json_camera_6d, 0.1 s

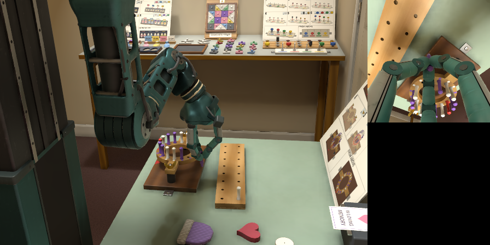R 45 78 1064, 5 92 39, -100 2 9, 1, tips 0 -7 151, 8 5 152, -8 5 152. Base. Camera 595, -5 -92 -40
{"arm": {"position": [0.045, 0.078, 1.064], "rotation": [-0.074, 0.397, -0.915, -0.996, 0.016, 0.087], "gripper": 0.001, "thumb": [0.000, -0.007, 0.151], "index": [0.008, 0.005, 0.152], "middle": [-0.008, 0.005, 0.152]}, "base": [0.000, 0.000, 0.000]}

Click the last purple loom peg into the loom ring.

{"arm": {"position": [0.024, 0.052, 1.094], "rotation": [0.119, 0.393, -0.912, -0.992, 0.087, -0.092], "gripper": 0.018, "thumb": [0.000, 0.012, 0.139], "index": [-0.018, -0.010, 0.132], "middle": [0.018, -0.010, 0.132]}, "base": [0.000, 0.000, 0.000]}
